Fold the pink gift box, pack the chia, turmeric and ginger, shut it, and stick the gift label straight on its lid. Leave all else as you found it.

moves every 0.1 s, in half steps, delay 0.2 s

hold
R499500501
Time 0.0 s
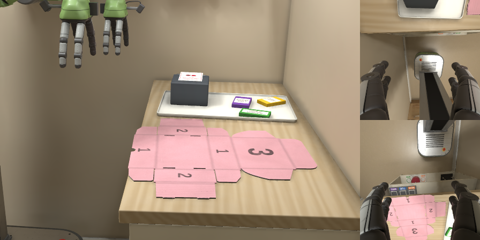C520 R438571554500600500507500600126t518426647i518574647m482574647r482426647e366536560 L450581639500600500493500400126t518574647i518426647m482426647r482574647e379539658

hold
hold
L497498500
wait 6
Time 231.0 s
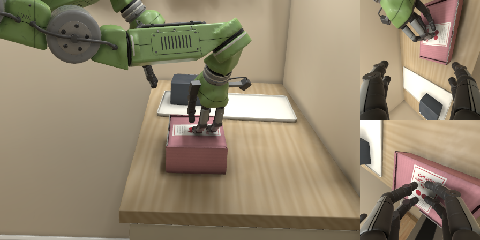C520 R515603527484587547527550418012t518489646i518517649m482515648r482489646e451544476 L499574550564577500423564500126t519574647i518426647m482426647r482574647e384544559

R497522500
R496504502
R493486505i500506502m500504502
R485482516i500507503m500504503
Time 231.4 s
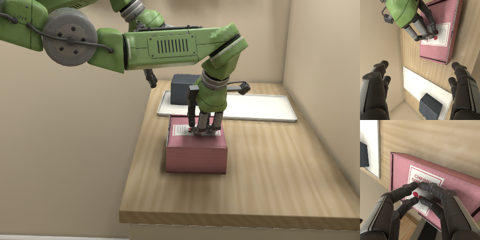C520 R515606526486587548526550417001t518489646i518506644m482508644r482489646e450545475 L499573550564577500423564500126t519574647i518426647m482426647r482574647e384544559

R477484528m500501501
R470494532i500501500
R474500528i500499499
R484510518
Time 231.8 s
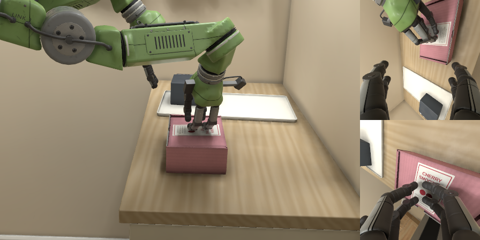C520 R512603531485587547526550417008t518489646i518512647m482512647r482489646e448544476 L499574550564577500423564500126t519574647i518426647m482426647r482574647e384544559

R495518506
R500522500
R500518500
R497502500i500504502
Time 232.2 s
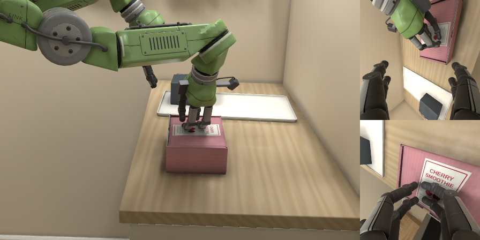C520 R509605534485587548526550417004t518489646i518509645m482510646r482489646e447545477 L499574550564577500423564500126t519574647i518426647m482426647r482574647e384544559

R494484500i500506503m500505502
R487480493i500506503m500505502
R480484484
R474494478i500500501m500501500
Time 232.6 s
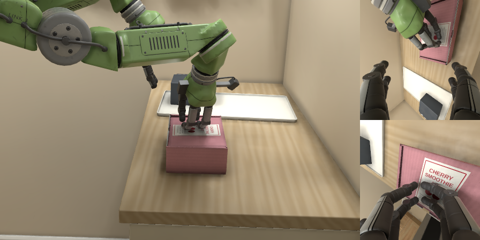C520 R509604533485587548526550417006t518489646i518511646m482511647r482489646e447545477 L499574550564577500423564500126t519574647i518426647m482426647r482574647e384544559

R477500481i500499499m500499499
R485510489
R496518496m500499500
R500522500
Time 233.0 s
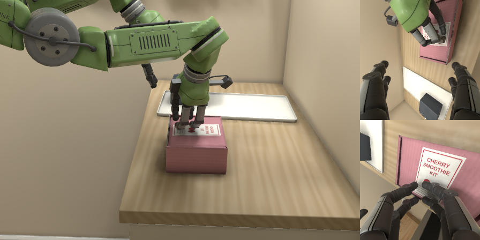C520 R505604530485587548526550417006t518489646i518511647m482511646r482489646e442545474 L499574550564577500423564500126t519574647i518426647m482426647r482574647e384544559

R500518500
R497500500i500503502m500502501
R497482497t500497500i500509503m500508502r500497500
R503464476497502500500t500491500i500516503m500515501r500491500
